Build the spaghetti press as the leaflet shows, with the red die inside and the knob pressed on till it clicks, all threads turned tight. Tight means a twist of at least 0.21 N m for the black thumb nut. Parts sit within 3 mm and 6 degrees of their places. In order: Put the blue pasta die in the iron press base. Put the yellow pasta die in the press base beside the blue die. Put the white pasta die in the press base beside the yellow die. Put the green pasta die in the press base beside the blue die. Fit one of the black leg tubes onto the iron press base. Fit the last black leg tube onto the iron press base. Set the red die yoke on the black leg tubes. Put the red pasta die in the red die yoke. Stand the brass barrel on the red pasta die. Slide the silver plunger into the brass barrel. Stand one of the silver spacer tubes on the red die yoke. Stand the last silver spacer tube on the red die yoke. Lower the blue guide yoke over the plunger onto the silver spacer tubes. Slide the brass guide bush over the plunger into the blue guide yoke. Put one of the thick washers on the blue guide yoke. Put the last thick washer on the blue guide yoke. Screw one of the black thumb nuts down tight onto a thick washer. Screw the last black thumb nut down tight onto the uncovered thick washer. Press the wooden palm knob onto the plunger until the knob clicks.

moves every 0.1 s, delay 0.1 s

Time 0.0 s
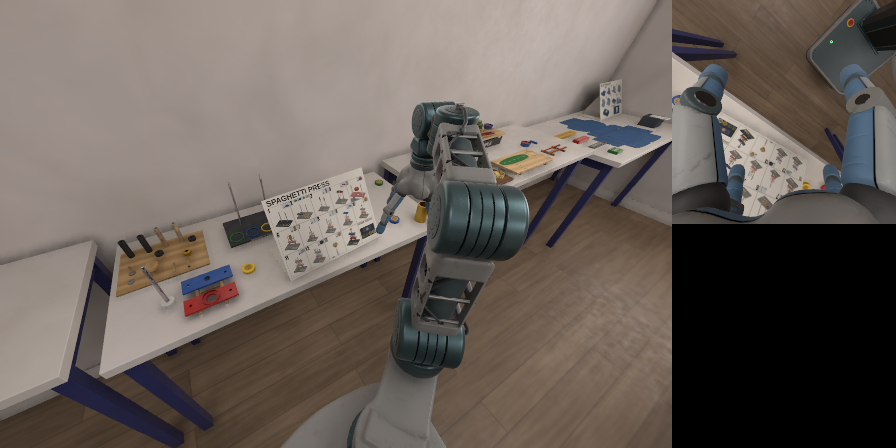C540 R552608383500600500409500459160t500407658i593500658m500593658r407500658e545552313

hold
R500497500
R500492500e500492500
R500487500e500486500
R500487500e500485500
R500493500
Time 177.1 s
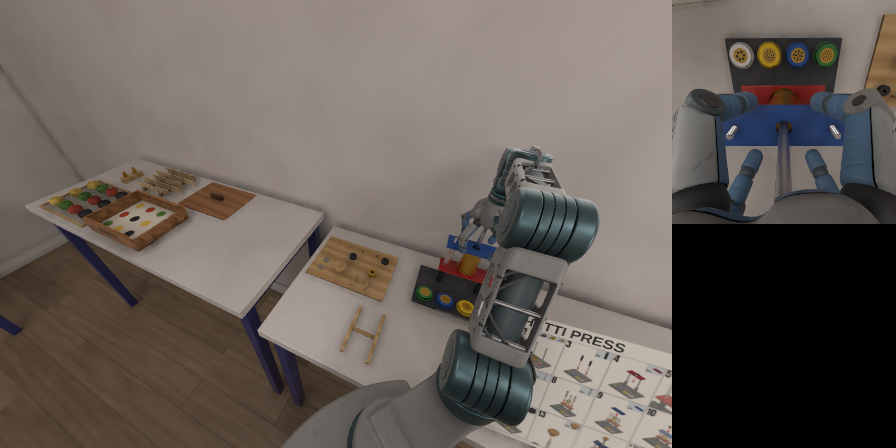C540 R609634386500600500467500594088t500446658i554500657m500554657r446500657e577561321

R494476502
R481474508t500513500i488500500m500488500r512500500
R466480514t500513500i488500500m500488500r512500500
R455489516t500502500i495500500m500495500r505500500
R450497515t500507498i490500498m500490498r510500498
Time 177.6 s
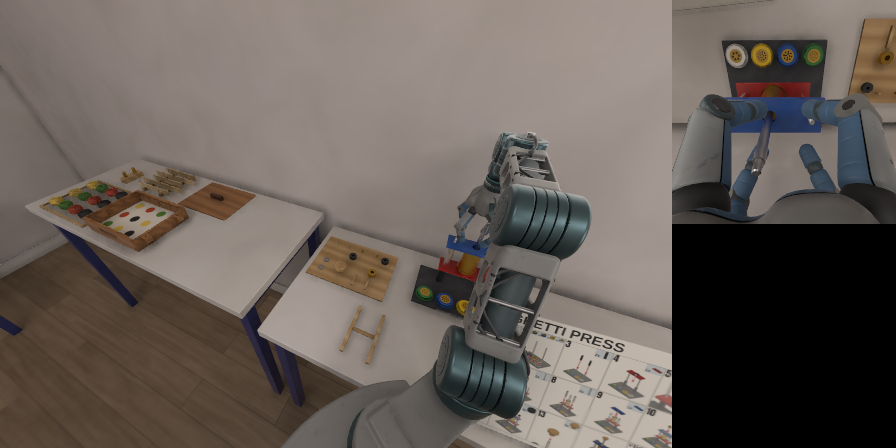C540 R599624390500600500467500594054t500464658i538500658m500538658r462500658e571559322

R449505512t500504500i495500500m500495500r505500500
R448511511t500502500i498500500m500498500r502500500
R449514509t500508497i488500496m500488496r512500496
R450517508t500501500i499500500m500499500r501500500
R451520507t500506498i492500497m500492497r508500497
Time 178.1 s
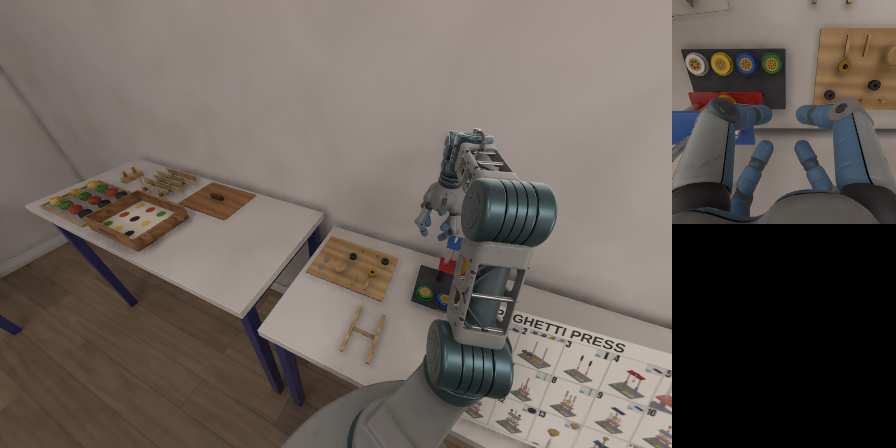C540 R572629396500600500467500594038t500471656i528500656m500528656r472500656e561557325

R452523506t500497502i504500502m500504502r496500502
R454526505m500504502r496500502
R456529504500499501500
R460534502
R466539501
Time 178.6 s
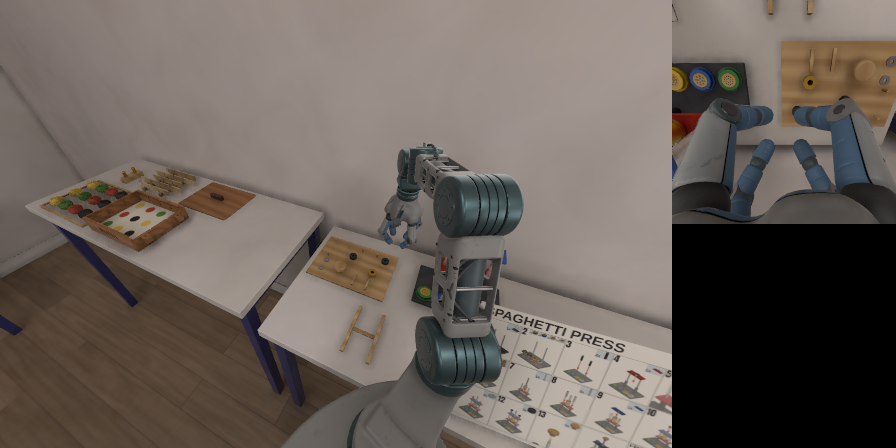C540 R547642399500600500466500594043t500469658i531500657m500531657r469500657e552558330

R474545501
R481548501
R488546500e495513518
R493542500
R498535500
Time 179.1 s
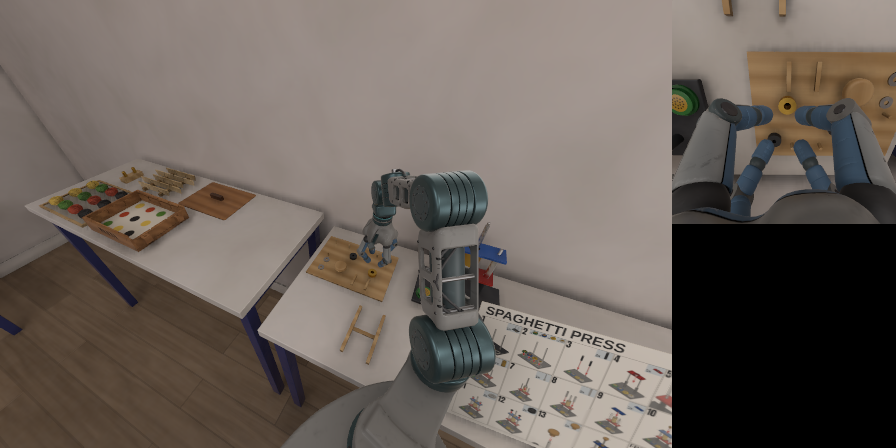C540 R536666399500600500466500594043t500469658i531500657m500531658r469500657e547564340

R499528500
R499515500
R500505500
hold
hold
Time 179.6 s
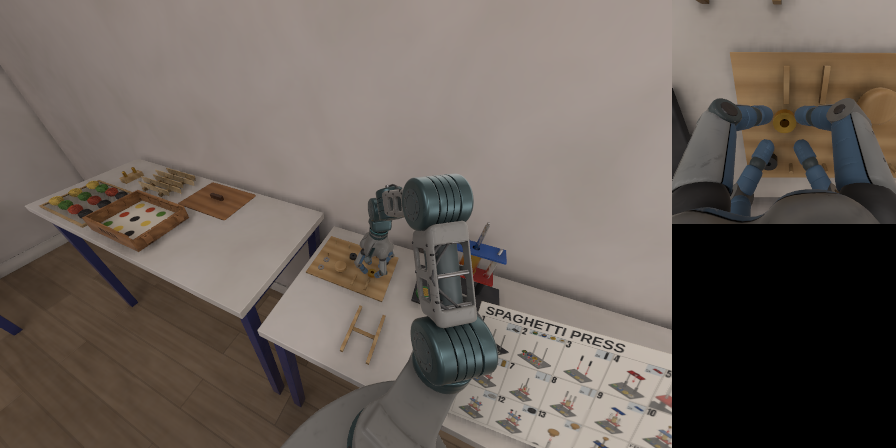C540 R535676399500600500466500594043t500469658i531500657m500531658r469500657e546566344

R500506500
R499512500t500506500i495500500m500495500r505500500
R499513500
R500510500t500506500i495500500m500495500r505500500
R500506500t500506500i495500500m500495500r505500500
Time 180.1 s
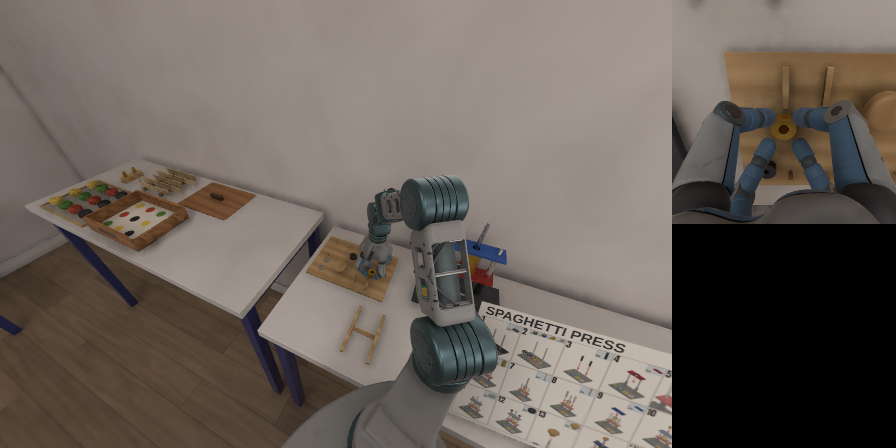C540 R535681399500600500466500594033t500475658i527500657m500527658r473500658e546568346

Rt500506500i495500500m500495500r505500500
Rt500506499i495500500m500495500r505500500
Rt500501499i498500500m500499500r505500500
Rt500506497i493500497m500491496r508500497
Rt500512494i485500492m500483491r515500492
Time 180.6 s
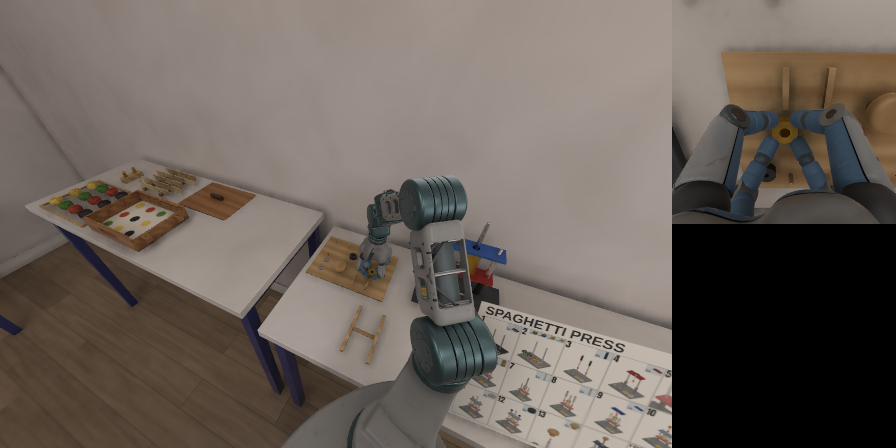C540 R535682399500600500466500594026t500478658i523500658m500524658r478500658e545568346

Rt500516492i478500488m500477488r521500488
R503495500t500515493i479500489
R507485499i480500490m500479489
R515475497
R523468496
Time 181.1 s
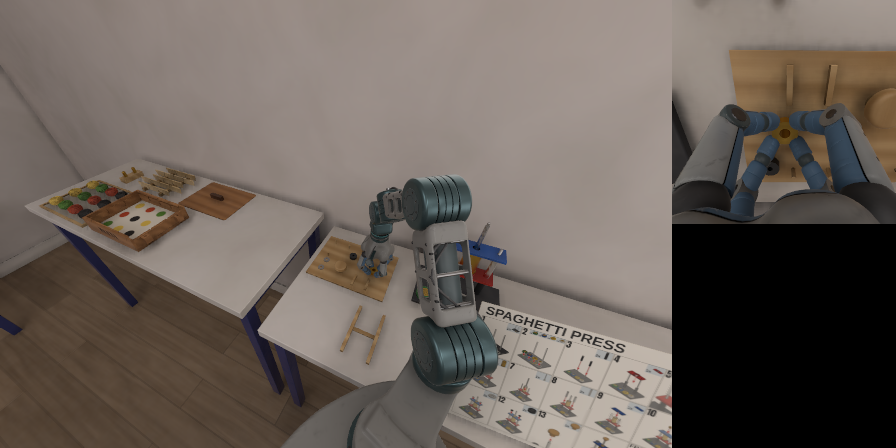C540 R538676399500600500466500594024t500480657i522500657m500523657r479500657e548566343

R530464495
R535460494
R537458494
R537458494
R537459494
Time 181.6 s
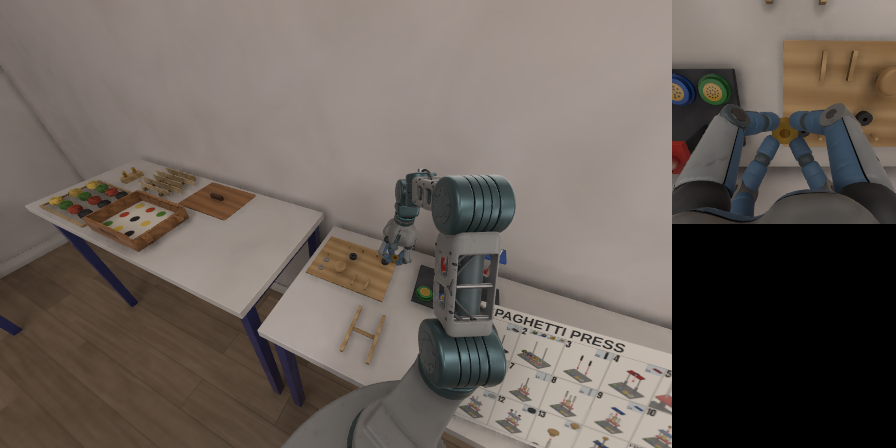C540 R556655396499600500466499594024t500480657i522500657m500523657r479500657e557559330

R537458494
R537458493e515496483
R537457493e514498486
R536457493e511498489
R535457494e510499493
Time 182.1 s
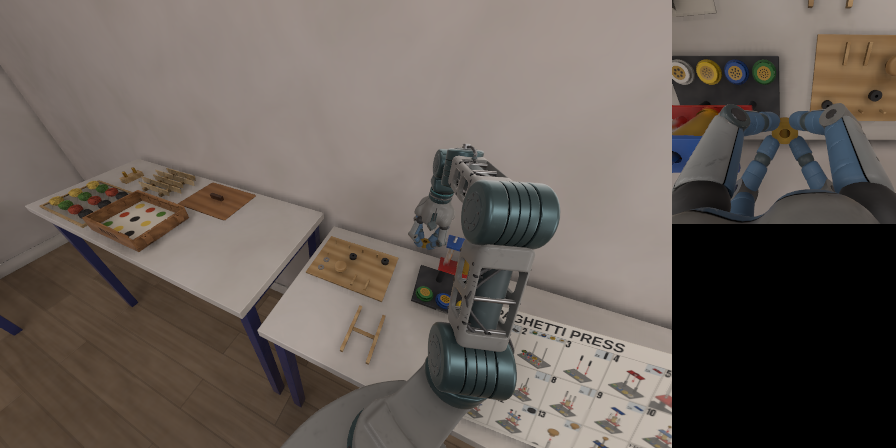C540 R576632392499600500466499594024t500480657i522500657m500523657r479500657e564557321

R535457494
R537457493
R537458493
R537458494e505503510
R535460494e507505515
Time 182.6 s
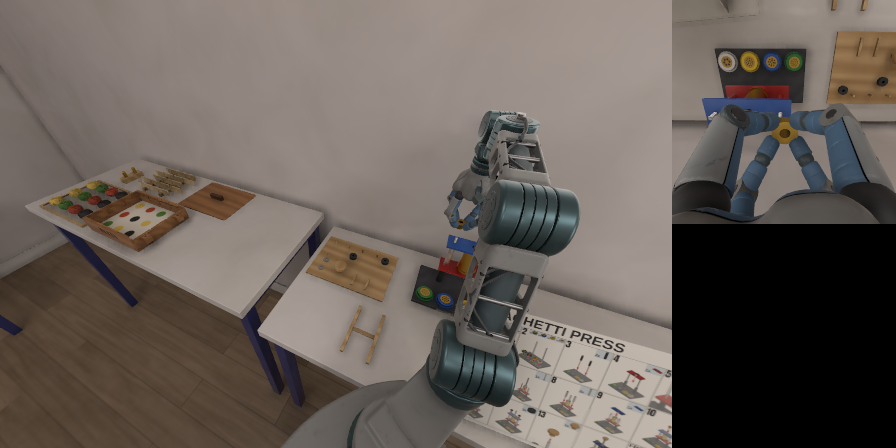C540 R595610388500600500466500594024t500480657i522500657m500523657r479500657e568557322

R531463495
R530472495
R523484496
R513494499
R506498500
